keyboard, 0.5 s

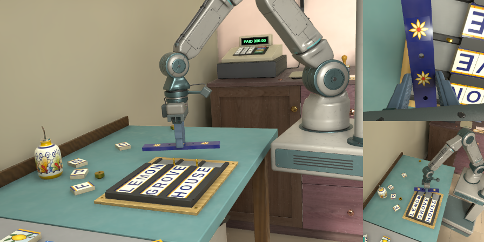R -29 322 1138, 0 100 0, -13 0 -99, 35. Base. Camera 398, -2 22 97, 100 8 0

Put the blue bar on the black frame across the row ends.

> d8 f11 s31 e12 x10
